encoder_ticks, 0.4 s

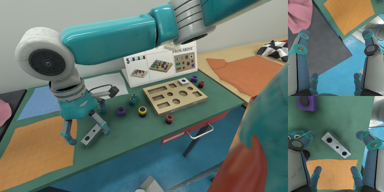R joints 53 22 -71 94 55 -87 -33, 379 -57 846, 2 1 -100, -36 93 0, 106, tips 0 -60 123, 60 0 123, 0 60 123, -59 0 123. L joints 78 59 -73 103 -88 85 -42, 459 233 1050, 0 -1 -100, -21 -98 1, 126, tips 0 73 123, 73 0 123, 0 -73 123, -73 0 123. Torso joints 539. Base. Head -42 44. Camera 137 -55 1137, 53 -48 -70, -67 -74 0
2646,2301,1240,3116,2674,1061,1668,106,0,-60,123,60,0,123,0,60,123,-59,0,123,2940,2720,1214,3223,1046,3016,1571,126,0,73,123,73,0,123,0,-73,123,-73,0,123,539,0,0,2048,1569,2549

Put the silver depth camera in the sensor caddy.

2642,2298,1236,3109,2667,1068,1667,106,0,-60,123,60,0,123,0,60,123,-60,0,123,2940,2720,1214,3223,1046,3016,1571,126,0,73,123,73,0,123,0,-73,123,-73,0,123,539,0,0,2048,1571,2549
